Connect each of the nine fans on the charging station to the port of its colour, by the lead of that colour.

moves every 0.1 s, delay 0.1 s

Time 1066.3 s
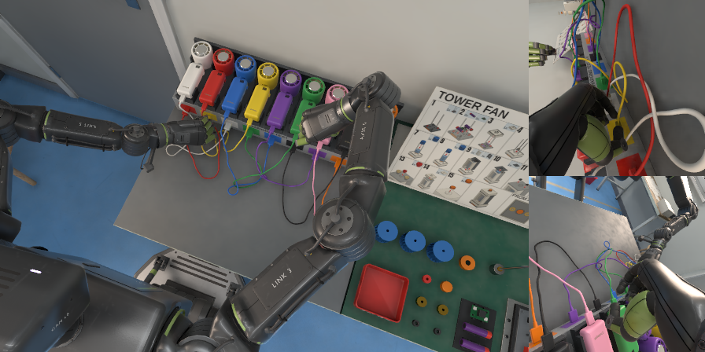C572 R531698340494598516406500467007t517531607i518563608m507543574r490541566l479539559e534645274 L458730366530556577406501535005t517468607i518439608m507457574r490460566l478461560e351672336

L501502502t501499500
Ll501500500
hold
Lt501495500i501505500
Lt500495500
Li501505500
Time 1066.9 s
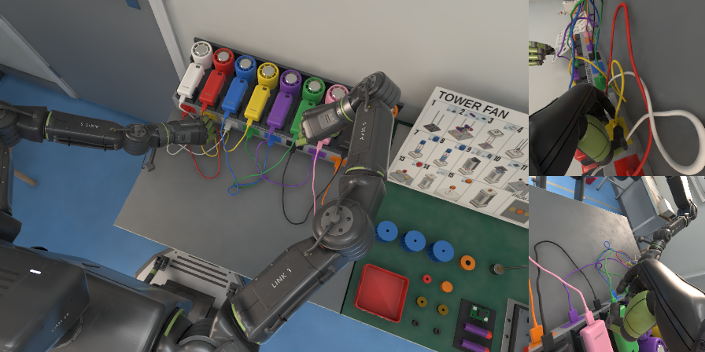C572 R531698340494598516406500467007t517531607i518563608m507543574r490541566l479539559e534645274 L458730367530556577406501535001t517465607i519442608m507457574r490460566l479461559e351672336

Li500505500
Li500505499
Lt501500499i500500499
Lt501497497i501505497r500500499
Lt502491495i502509495m500500497r500500497l500500498
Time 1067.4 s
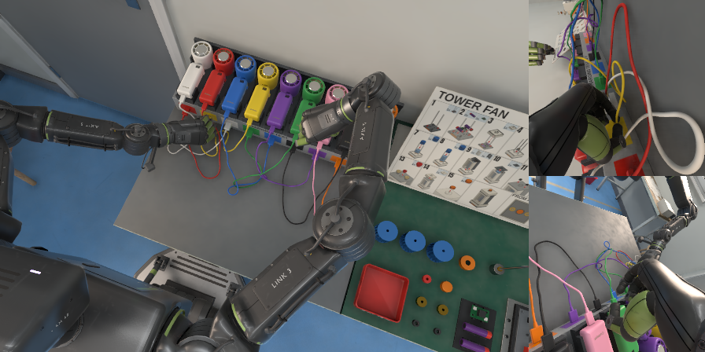C572 R531698340494598516406500467007t517531607i518563608m507543574r490541566l479539559e534645274 L458730367530556578406501535000t517464607i519446608m507456574r490460566l479461559e352672336

Lt502488493i503512493
Lm500500497r500500497l501500497
Li502512493m500500497r500500497l501499497
Lm500500497r500500497
Lm500500497r500500497l500500498
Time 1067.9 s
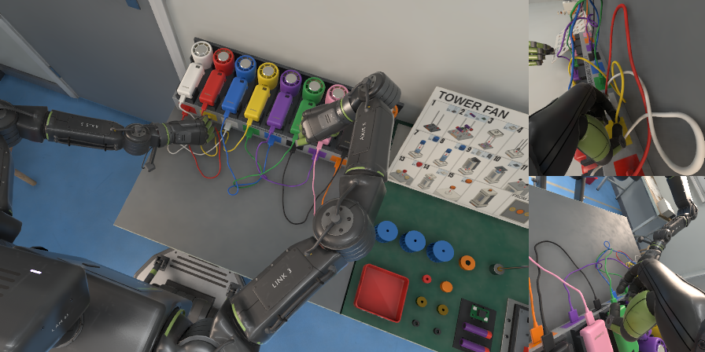C572 R531698340494598516406500467007t517531607i518563608m507543574r490541566l479539559e534645274 L458731367530556577406501535000t517464607i519447608m507456569r490460561l479461555e352672336

Lt502487493m500500497r500500497l500500498
L499499501t503486492i503513491m500500497l500500498
L500499503m500500497r500499498l500499498
L500499505t503485492
L500499508500500499500m500499498r500499499l500499499
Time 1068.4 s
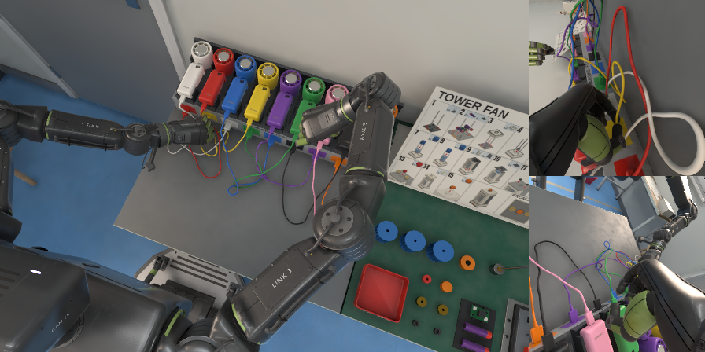C572 R531698340494598516406500467007t517531607i518563608m507543574r490541566l479539559e534645274 L458731367530556577406501535000t517464607i519447608m507456565r490460558l479460552e352672336

L500499510
L500498512501499500500r499499499l500499499
L501498512501499501500
L501498513500499500500
L500499514500499498500r500498499
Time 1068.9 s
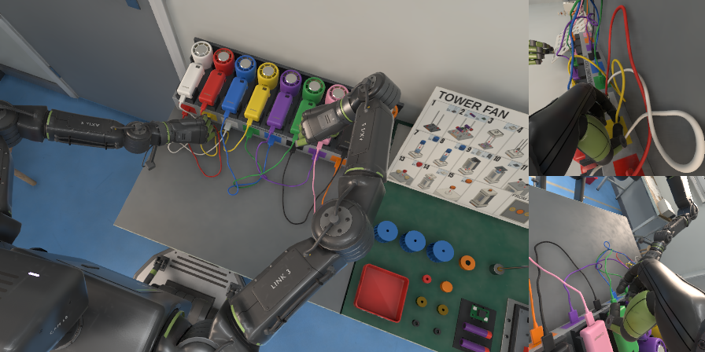C572 R531698339494598516406500467007t517531607i518563608m507543574r490541566l479539559e534645274 L458731368530556577407501536000t518464606i519447608m507455563r490458557l478458551e352672337

L500499515501499499500
L500499516501499501500
hold
hold
L501499515501498500500
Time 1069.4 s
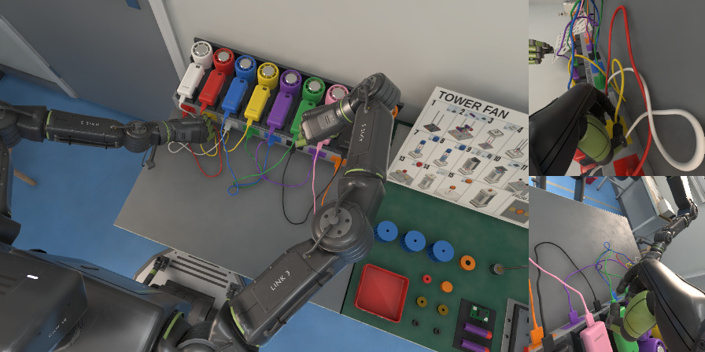C572 R531698339494598517406500467007t517531607i518563608m507543574r490541566l479539559e534645274 L458731368531556577407501536000t518464606i519447608m507455563r490457556l478458551e352672336

hold
hold
L500499510
L499499505
L499499501
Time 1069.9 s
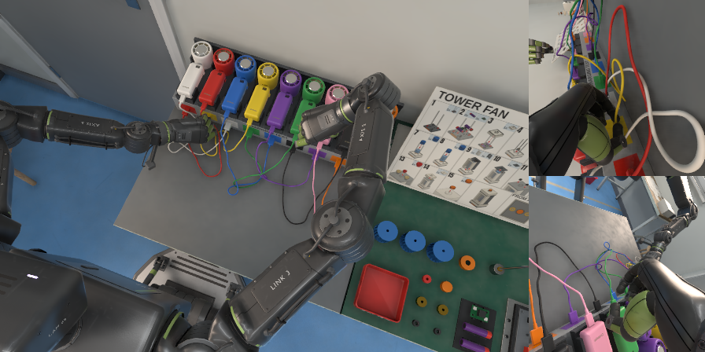C572 R531698339494598516406500467007t517531607i518563608m507543574r490541566l479539559e534645274 L458731368530556577407501535000t518464606i519447608m507455563r490457556l478458551e352672336

L499499499
L499499497
L499499497
Lt502488493i503512492
Lt501492496i502509495m500499499
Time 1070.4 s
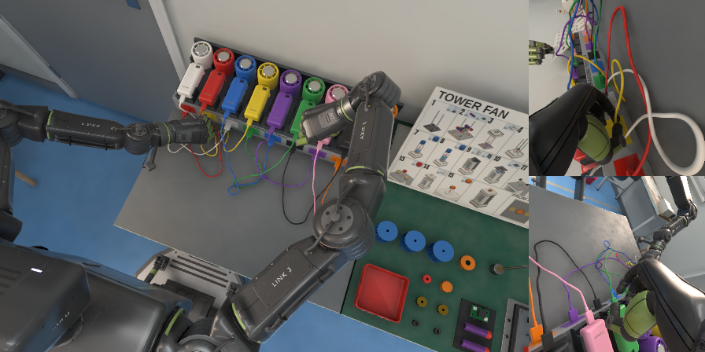C572 R531698340494599516406500467007t517531607i518563608m507543574r490541566l479539559e534645274 L458731367529556578406500535000t517464607i519447609m507455563r490457556l478458551e352672336

Li502508495
Lt502491495i502509494
Lt502491496
L500498501t502490495i501509494
L501498504t502491496i501508495
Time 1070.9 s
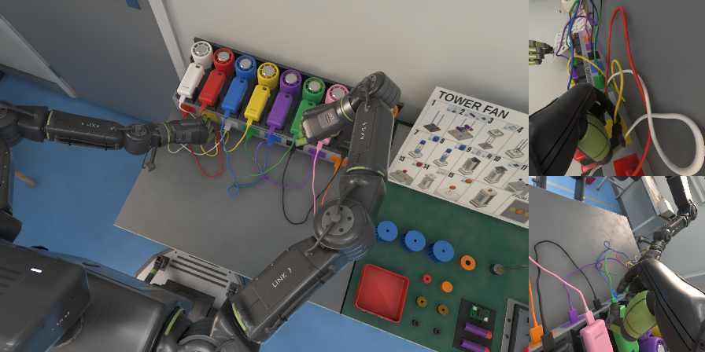C572 R531698340494599516406500467007t517531607i518563608m507543574r490541566l479539559e534644274 L458731367529556578406501535000t517463606i519449608m507454562r490457556l478458551e352672336

L501498507t501493497i501506496
L500498507t501492496i500507496
L500498504t501491496i499507496
L500497501t502490496i502509495m500501501
L500497500t501494497i501504497m500501503r500501502l500501501
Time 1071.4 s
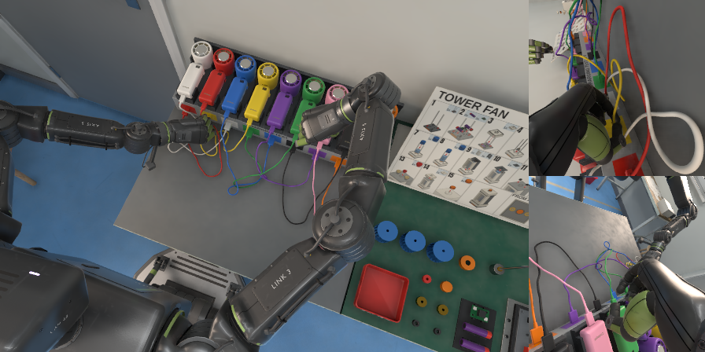C572 R531698340494598516406500467007t517531607i518563608m507543574r490541566l479539559e534645274 L458731368529556577406501535000t517463606i520449607m507454562r490457556l478458551e352672336

L500497500t500500499i499495499m499502507r500502505l501502506
Lt500505501i499490500m499500507r500504507l500502505
Lt500506501i498489500m500500505r500502507l500501504
L500498500i499493501m500500502l500500503
Lm500500502r500499503l500500504
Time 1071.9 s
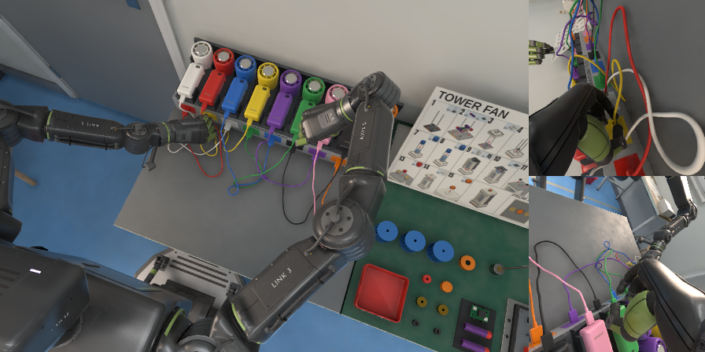C572 R531698340494598516406500467007t517531607i518563608m507543574r490541566l479539559e534645274 L458730367529556578406501535005t517468606i518439607m506456570r490460564l478461556e352672336

Lm500500502r500500502l500500504
R499498498t500499500i500502500 L499498500t500499500m500500502l500500505
R501493491501502500500 L496493496i500501500m500500502
R503486483503505501500t500495500i500505500 L492488491m500500502e495486500
R504480474504508501500 L487485486e488485498
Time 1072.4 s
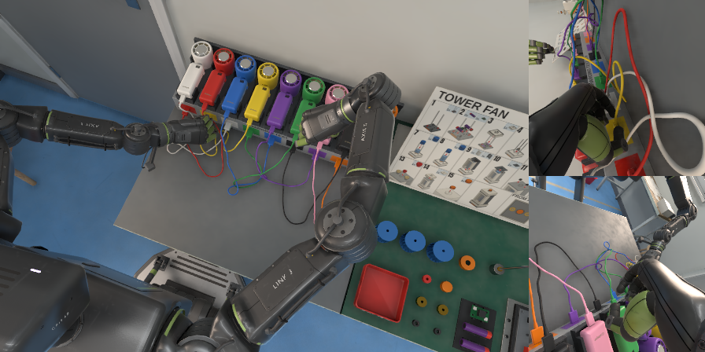C572 R532696338494598517405500469009t517530606i518565608m507544574r490541566l479539559e538642267 L457729366530556578406501535006t517468607i518438608m506456573r490460566l479461562e350670336

R505477467505510501500t499494500i499505500e526490449 L483484482t500501500
R505478462505510501500t499495500i499504500e525497444 L483484480l500500499
R506481460505510501500t499495500i499505500 L485484481i500499500l500500498
R507486460505510501500t500496500 L485483481499500501500
R508490460504510501500t500496500i500505500 L484481481498500501500t500504500i499496500
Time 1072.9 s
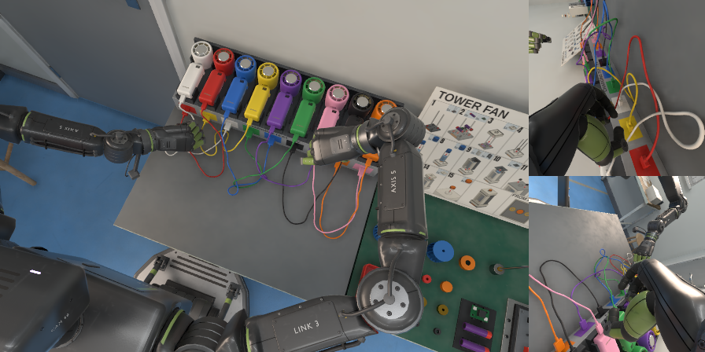C572 R535686319497596528401501487021t516522606i517572608m507544574r490541566l479539559e551640236 L449720356529556578406501535007t517469607i518438608m506456574r490460566l478461561e341664333

R508492460503509501500t500496500i500504500 L478474481497500501500l500500499
R508493462503508501500t499496501i499504500 L470469482496500502500t500505500i500495500
R506495469503506500500 L465466485495500502500t499505500i499495500
R503496478502505500500 L464466489494500502500t499505500i499495500
R501497489 L466470493493500502500t499505500i499495500
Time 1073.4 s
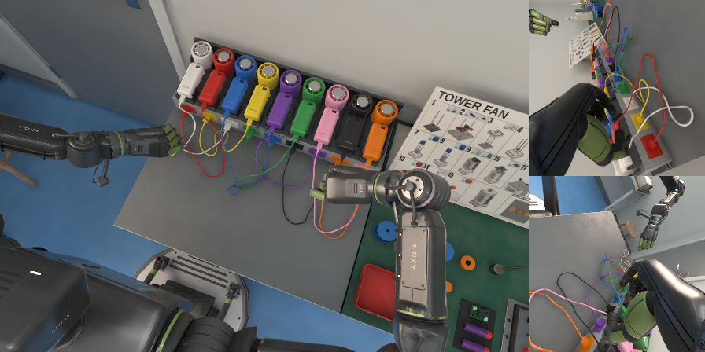C572 R540683300501594535400500503029t516516607i516578608m507544574r490541566l479539559e553649213 L434705347528562573406500535016t517475606i517431608m506456574r490460566l478461560e325649322

L470474496493500502500t500505500i500495500e473478470
L473478498494500503500t500504500i500496499e476490473
L474480499494500503500t500504500i500495499e476501475
L476482500494499502500t499504501i499497500e480508479
L480485501494500502500t499503500e485510485
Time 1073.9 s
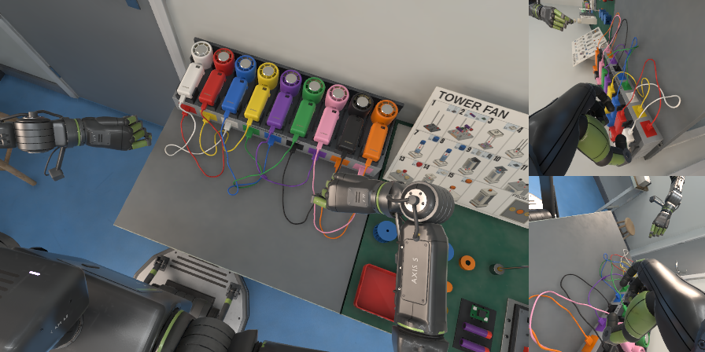C572 R540682298501594534400500504029t516516607i516578608m507544574r490541566l479539559e553649213 L419693345525571566406500535027t516482607i517423607m506456574r490460566l478461560e311645308

L488492501
L495497501
L499499500
hold
hold
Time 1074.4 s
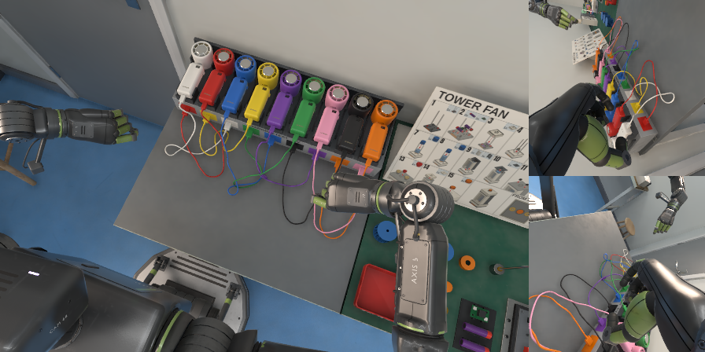C572 R540682298501594534400500504029t516516607i516578608m507544574r490541566l479539559e553649213 L414690345524574563406500535029t516484607i516423608m506456574r490460566l478461560e309647305

hold
hold
hold
hold
hold
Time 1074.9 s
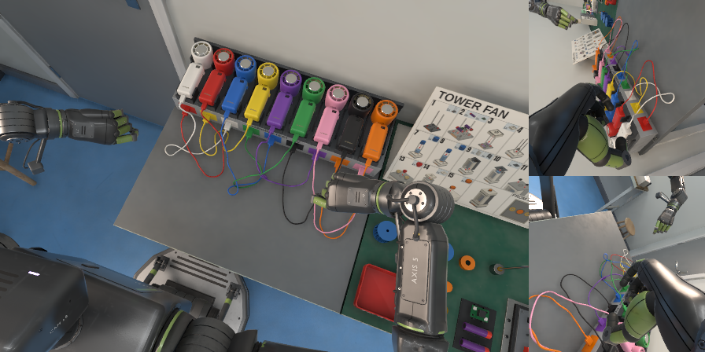C572 R540682298501594534400500504029t516516607i516578608m507544574r490541566l479539559e553649213 L414690345524574563406500535029t516484607i516423608m506456574r490460566l478461560e309647305

hold
hold
hold
hold
hold
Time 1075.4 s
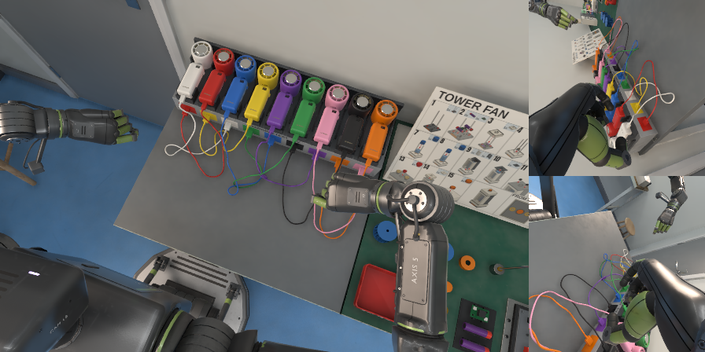C572 R540682298501594534400500504029t516516607i516578608m507544574r490541566l479539559e553649213 L414690345524574563406500535029t516484607i516423608m506456574r490460566l478461560e309647305

done
